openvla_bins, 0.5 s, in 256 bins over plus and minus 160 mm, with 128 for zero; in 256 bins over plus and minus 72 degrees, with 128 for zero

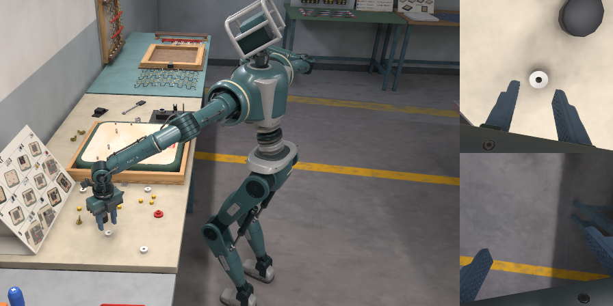R 107 -394 2386, -4 87 50, -97 9 -24, 110. L -420 242 1498, -5 86 50, 70 -33 63, 40. Base. Camera 1030, 4 -87 -50

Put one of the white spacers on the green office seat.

128 128 128 128 128 128 255 128 138 137 127 128 128 92 128 128 128
